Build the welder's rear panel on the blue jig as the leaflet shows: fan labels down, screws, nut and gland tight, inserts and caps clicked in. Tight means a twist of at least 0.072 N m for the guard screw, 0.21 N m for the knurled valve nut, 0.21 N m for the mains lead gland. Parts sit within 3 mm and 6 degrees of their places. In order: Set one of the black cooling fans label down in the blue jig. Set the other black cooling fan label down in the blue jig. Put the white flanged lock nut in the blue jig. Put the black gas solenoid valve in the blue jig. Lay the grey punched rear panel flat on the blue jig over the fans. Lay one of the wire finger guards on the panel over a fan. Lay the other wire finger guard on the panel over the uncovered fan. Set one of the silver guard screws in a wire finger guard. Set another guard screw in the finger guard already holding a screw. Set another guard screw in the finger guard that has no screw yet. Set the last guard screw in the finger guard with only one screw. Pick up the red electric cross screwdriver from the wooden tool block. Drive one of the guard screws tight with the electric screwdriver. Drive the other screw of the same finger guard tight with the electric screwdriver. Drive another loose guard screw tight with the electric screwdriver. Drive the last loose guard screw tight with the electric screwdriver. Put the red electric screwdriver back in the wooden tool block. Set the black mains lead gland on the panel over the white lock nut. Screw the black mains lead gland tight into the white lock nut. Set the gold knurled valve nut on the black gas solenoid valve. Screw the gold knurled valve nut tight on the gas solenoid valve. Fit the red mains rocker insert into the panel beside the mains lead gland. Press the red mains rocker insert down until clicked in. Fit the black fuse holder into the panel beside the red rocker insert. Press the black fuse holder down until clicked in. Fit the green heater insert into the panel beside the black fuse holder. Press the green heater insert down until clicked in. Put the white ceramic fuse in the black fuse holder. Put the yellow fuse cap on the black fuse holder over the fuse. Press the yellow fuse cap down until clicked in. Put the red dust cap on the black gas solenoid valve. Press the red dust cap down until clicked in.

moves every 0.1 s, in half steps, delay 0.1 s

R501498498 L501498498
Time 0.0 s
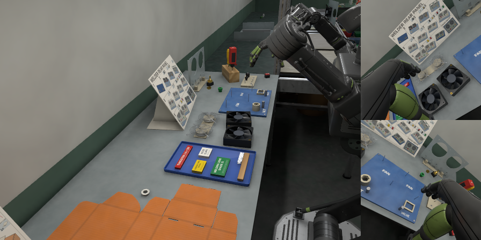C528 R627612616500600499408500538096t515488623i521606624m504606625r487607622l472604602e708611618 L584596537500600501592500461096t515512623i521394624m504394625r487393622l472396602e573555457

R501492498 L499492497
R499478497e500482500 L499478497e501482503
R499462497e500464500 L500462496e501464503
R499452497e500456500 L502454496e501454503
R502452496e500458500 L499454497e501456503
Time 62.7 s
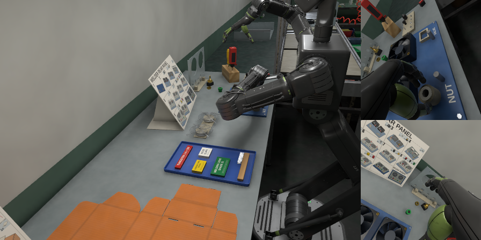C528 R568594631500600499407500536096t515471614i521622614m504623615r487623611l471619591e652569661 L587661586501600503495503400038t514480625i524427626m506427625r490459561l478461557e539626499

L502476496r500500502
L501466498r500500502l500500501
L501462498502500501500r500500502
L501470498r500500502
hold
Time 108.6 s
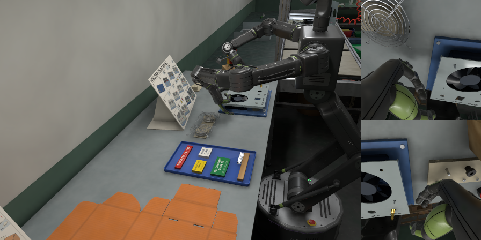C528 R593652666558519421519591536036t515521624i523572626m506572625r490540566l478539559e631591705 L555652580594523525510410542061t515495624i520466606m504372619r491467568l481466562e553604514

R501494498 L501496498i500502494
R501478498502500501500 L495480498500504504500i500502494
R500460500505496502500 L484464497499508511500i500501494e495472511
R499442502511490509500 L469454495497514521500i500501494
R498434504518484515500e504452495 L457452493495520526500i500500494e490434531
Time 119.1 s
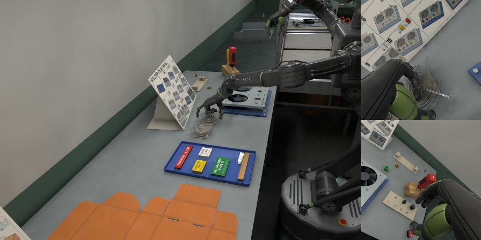C528 R629594675500600501407499536036t515521624i523572626m506572625r490540566l478539559e711572709 L528669567502600500593498464057t516495624i519469588m504376621r491467568l481466562e598598502

L503480499
L503488499
hold
hold
L504478502e498484499
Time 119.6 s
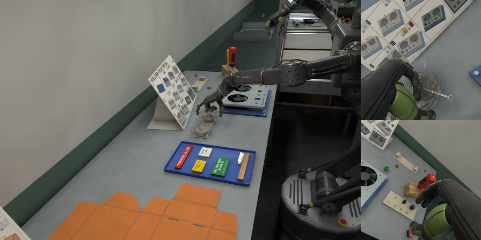C528 R629594675500600501407499536036t515521624i523572626m506572625r490540566l478539559e711572709 L528666567502600500593498464057t515495624i519469588m504376621r491467568l481466562e598597501

L508458506
L527442523
L549444542501500498500
L566460559
L578482571500498500500e493480525
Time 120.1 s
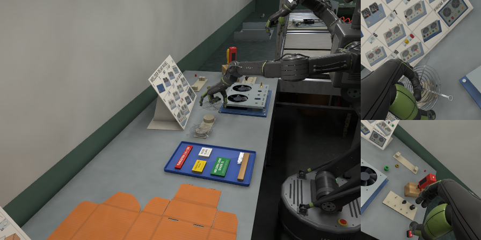C528 R629594675500600501407499536036t515521624i523572626m506572625r490540566l478539559e711572709 L535655574502600500593498464057t515495624i519469588m504376621r491467568l481466562e598591500

L582494575e490488533
L582496575e487492543
L582496575500498500500
L581498572
L577500568
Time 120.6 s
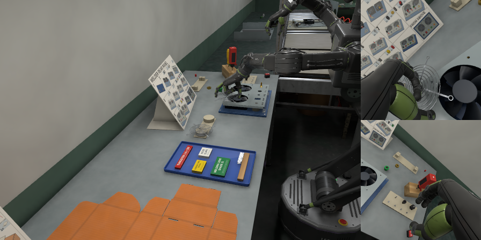C528 R629594675500600501407499536036t515521624i523572626m506572625r490540566l478539559e711572709 L557654594502600500594498465057t515495624i519469588m504376621r491467568l481466562e596588509

L570504563501498498500
L551514543e494500548
L529520524498500499500e496506533
L514512508e498508514
L504502500e499502506
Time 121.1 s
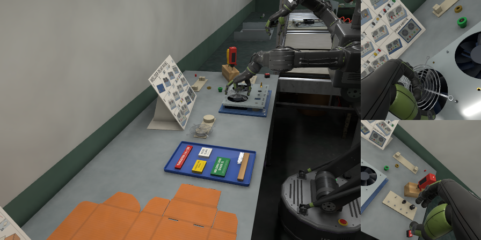C528 R629594676500600501407499536036t515521624i523572626m506572625r490540566l478539559e711572709 L570657607502600499594497466057t515495624i519469588m504376621r491467568l481466562e593589522

hold
hold
L503502499499500502500
L503506497498500504500
L504510495
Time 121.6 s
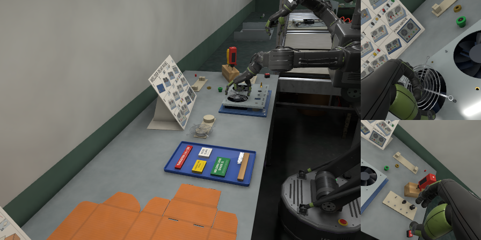C528 R629594676500600501407499536036t515521624i523572626m506572625r490540566l478539559e711572709 L571658607502600499594498466057t515495624i519469588m504376621r491467568l481466562e593589523

L504508495497500503500
L503504497
hold
hold
hold
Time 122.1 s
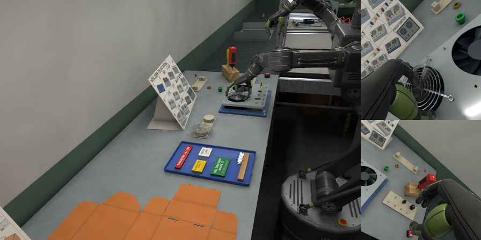C528 R629594676500600501407499536036t515521624i523572626m506572625r490540566l478539559e711572709 L571660606500600497594499466057t515495624i519469588m504376621r491467568l481466562e593590524

hold
hold
L500498496
hold
hold
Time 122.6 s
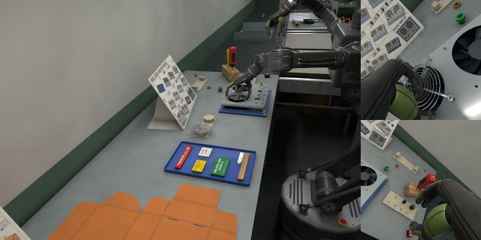C528 R629594676500600501407499536036t515521624i523572626m506572625r490540566l478539559e711572709 L571660606500600497594499466057t515495624i519469588m504376621r491467568l481466562e593590524

hold
L502496496
hold
hold
L503500499
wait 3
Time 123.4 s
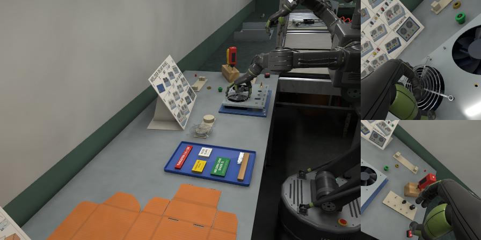C528 R629594676500600501407499536036t515521624i523572626m506572625r490540566l478539559e711572709 L571660606500600497594499466057t515495624i519469588m504376621r491467568l481466562e593590524

L501502498
L501506498501502498500
L501506498
L500500496500500500500
L502500496
hold
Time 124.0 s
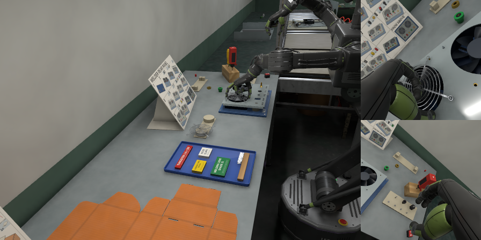C528 R629594676500600501407499536036t515521624i523572626m506572625r490540566l478539559e711572709 L571661606501600497594498465057t515495624i519469588m504376621r491467568l481466562e593591523

hold
L501502498499500502500t499498500
L501504498497498503500
hold
L502504496
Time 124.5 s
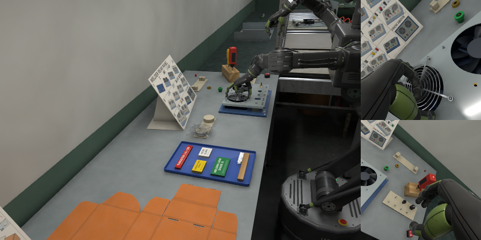C528 R629594676500600501407499536036t515521624i523572626m506572625r490540566l478539559e711572709 L571661606500600496594498466057t514495624i519469588m504376621r491467568l481466562e593591524

hold
hold
hold
Lt499498500m500497499
hold
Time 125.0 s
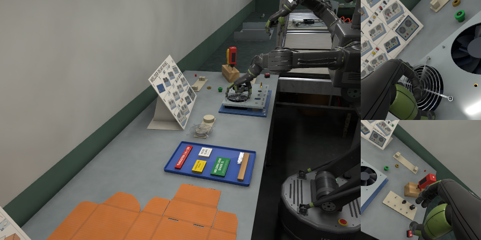C528 R629594676500600501407499536036t515521624i523572626m506572625r490540566l478539559e711572709 L571661606501600495594498467057t514495624i519469588m504376621r491467568l481466562e593591525

hold
L502504496m500497498
hold
Lm500497498
hold
Lm500499500
